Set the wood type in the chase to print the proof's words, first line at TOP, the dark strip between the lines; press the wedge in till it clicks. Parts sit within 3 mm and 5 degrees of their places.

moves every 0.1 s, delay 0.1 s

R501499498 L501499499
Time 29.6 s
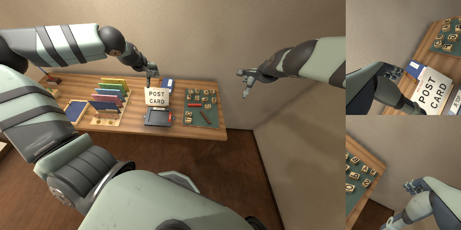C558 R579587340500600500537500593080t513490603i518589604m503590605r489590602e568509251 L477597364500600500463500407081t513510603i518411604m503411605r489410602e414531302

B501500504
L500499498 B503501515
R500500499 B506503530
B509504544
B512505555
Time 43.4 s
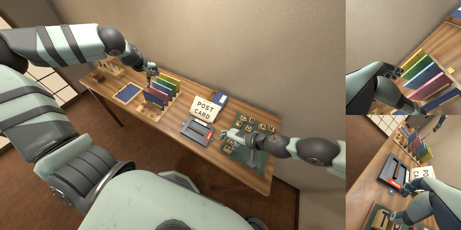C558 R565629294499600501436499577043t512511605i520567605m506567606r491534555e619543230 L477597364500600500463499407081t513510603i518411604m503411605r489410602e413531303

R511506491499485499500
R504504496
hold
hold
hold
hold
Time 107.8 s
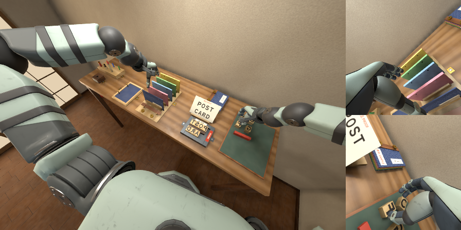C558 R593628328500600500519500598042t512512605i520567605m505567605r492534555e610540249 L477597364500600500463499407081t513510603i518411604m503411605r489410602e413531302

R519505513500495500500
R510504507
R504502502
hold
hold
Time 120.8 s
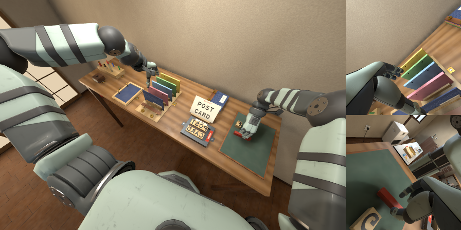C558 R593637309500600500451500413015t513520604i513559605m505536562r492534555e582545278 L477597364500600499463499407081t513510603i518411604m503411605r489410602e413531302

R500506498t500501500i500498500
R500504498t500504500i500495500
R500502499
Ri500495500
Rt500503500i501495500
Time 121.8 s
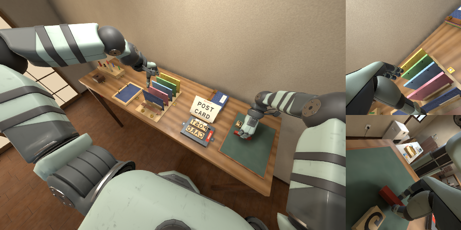C558 R593640309500600500451500413005t513525604i513549606m505536562r492534555e582548279 L477597364500600500463499407081t513510603i518411604m503411605r489410602e414531302

R500491499t501509497i502491496m500500497r500500498
R499485498500501500500t502511496i502490496
R494481498500506500500t501511497m500500497r500500497
R486480499500514500500i501490497m500500497
R476483500501525500500r500500498
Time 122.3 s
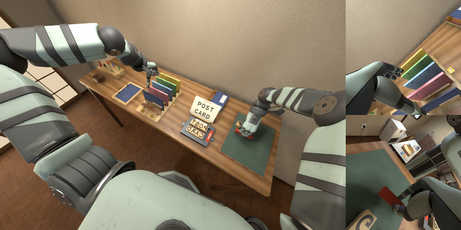C558 R591633309500600500445500416003t513526604i514548605m505536559r492534553e583543277 L477597364500600499463499407081t513510603i518411604m503411605r489410602e414531302

R468488500501534500500m500500497r500500498
R464493500500538500500
R462497500500539501500m500500497r500500498
R461499500501539501500e520494480
R462499500501539500500r500500498
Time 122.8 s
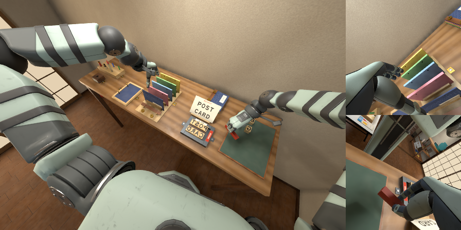C558 R572628310500600501405500468003t513526604i514548605m505537555r492534550e594536266 L477597364500600499463499407081t513510603i518411604m503411605r489410602e413531302

R462499500500539501500m500501498r500501498
R462500500500539501500
R465502500501537501500
R470504500501532501500
R479507501501523501500t502510497r500501499
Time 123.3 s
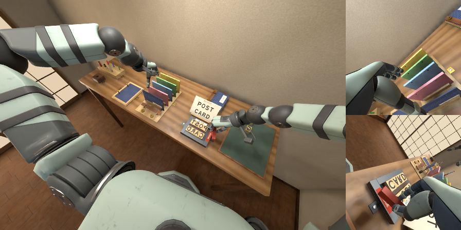C558 R551629310499600501408499539004t513526604i514548605m505538553r492535548e599533258 L477597364500600500463499407081t513510603i518411604m503411605r489410602e414531302

R487510500500514500500
R494507499500506500500
hold
hold
R501499499
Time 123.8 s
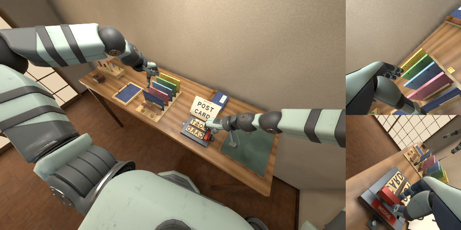C558 R546632311499600502417499555004t513526604i514548605m505538553r492536547e598534260 L477597364500600499463499407081t513510603i518411604m503411605r489410602e414531302

R501501502500501501500
R501503504499503502500
R500506502499502502500
R500508500
R500508499
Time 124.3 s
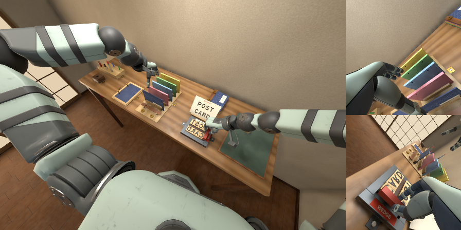C558 R546635312497600501418497557004t513526604i514548605m505538553r492536547e599535261 L477597364500600500463499407081t513510603i518411604m503411605r489410602e414531302

R500507499
R500506499
R500505499t501508498i501492497
R501502498t500503499i500497499
Rt500499500i500501500
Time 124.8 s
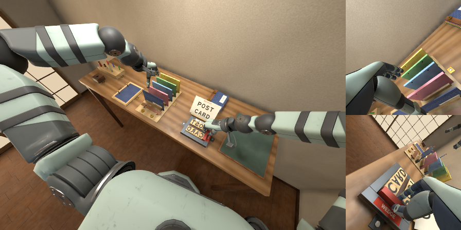C558 R546638312497600501418497557004t513526604i514548605m505538553r492536547e599538263 L477597364500600500463499407081t513510603i518411604m503411605r489410602e414531302

hold
Rt500499500i500501500
Ri500501500
Rt500497500i499503500
Rt500495500i499508500m500499502r500499502
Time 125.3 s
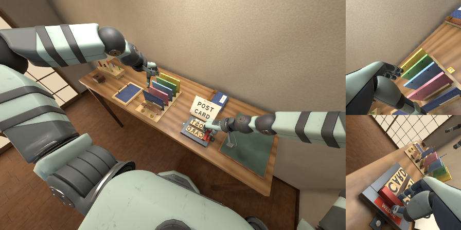C558 R546638312497600501418497557007t513524604i514550605m505538553r492536547e599538263 L477597364500600500463499407081t513510603i518411604m503411605r489410602e414531302

R500498499i499510499m500500504r500498505
R501494499t500498500i499510499m500498505r500498505
R501491499t500501500i499507500m500500506r500499505
R502491497i500501500m500500505r500500504
R505493494500498499500i500497501m500501504
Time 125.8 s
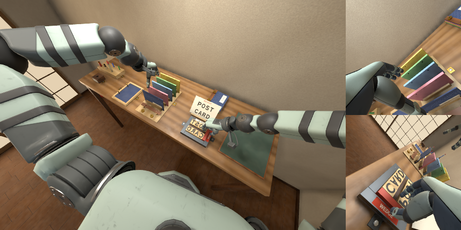C558 R547636312497600501418497557016t513520604i512561605m505536559r492534553e599537262 L477597364500600499463499407081t513510603i518411604m503411605r489410602e414531302

R509498491500497498500m500500502r500500502
R508501491499497498500m500500502
R504501495
hold
hold
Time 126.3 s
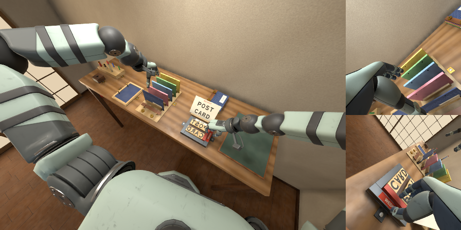C558 R550635309500600500416500554013t513521604i513558605m505536562r492534555e600535259 L477597364500600500463499407081t513510603i518411604m503411605r489410602e414531302

R501503499501500499500
R502506499
R501506499
R501505500
R500505499
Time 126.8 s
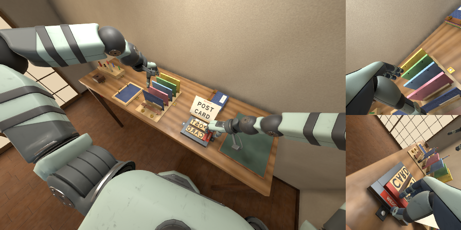C558 R550637309500600501416500554013t513521604i513557605m505536562r492534555e600536260 L477597364500600500463499407081t513510603i518411604m503411605r489410602e414531302

R501507498
R502508498
R502510498
hold
Ri500503501
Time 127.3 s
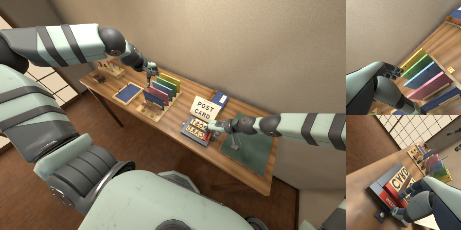C558 R550638310499600502416498554012t513521604i513554604m505536562r492534555e600537261 L477597364500600500463500407081t513510603i518411604m503411605r489410602e414531303

Ri500505501
hold
Ri499506502
R503507497i499507502
R503500496498500499500e502501498
R502492496t500497500i499511502
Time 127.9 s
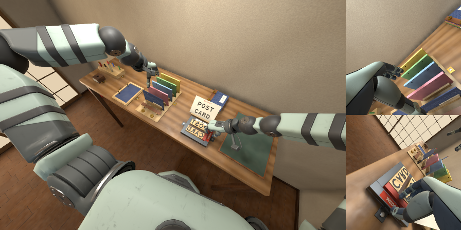C558 R550638310499600501416499554012t513521604i513555605m505537563r492534555e600537261 L477597364500600500463500407081t513510603i518411604m503411605r489410602e414531303

R501479497t500494500i499513501
R502467496t500491500
R507462493t500492500i500504499
R511461491
R513467491i501499499
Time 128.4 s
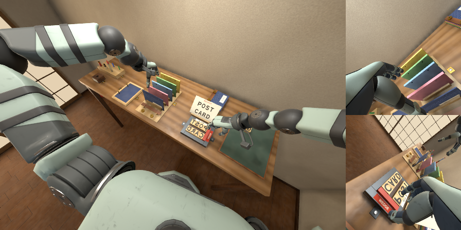C558 R552623307500600500416500554027t513512604i512569606m505537563r492534555e601529252 L477597364500600500463499407081t513510603i518411604m503411605r489410602e414531302

R512476492
R507488495
R502496498
hold
hold
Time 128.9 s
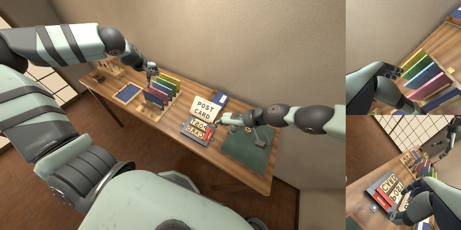C558 R556614305500600500416500554028t513511604i513568605m505537563r492534555e602523242 L477597364500600500463499407081t513510603i518411604m503411605r489410602e414531302

hold
hold
hold
hold
hold
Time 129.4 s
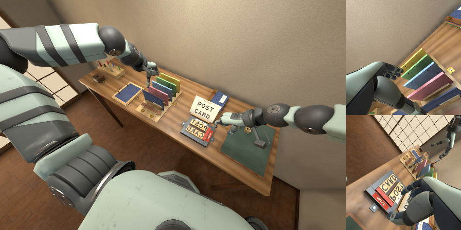C558 R556614305500600500416500554029t513511604i513568605m505537563r492534555e602523242 L477597364500600500463499407081t513510603i518411604m503411605r489410602e414531302

hold
hold
hold
hold
hold
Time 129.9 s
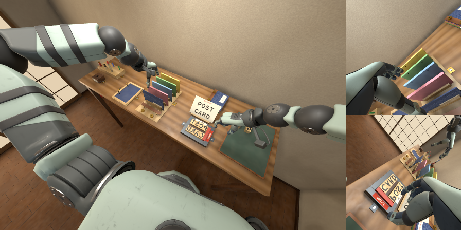C558 R556614305500600500416500554029t513511604i513568605m505537563r492534555e602523242 L477597364500600500463499407081t513510603i518411604m503411605r489410602e414531302

done
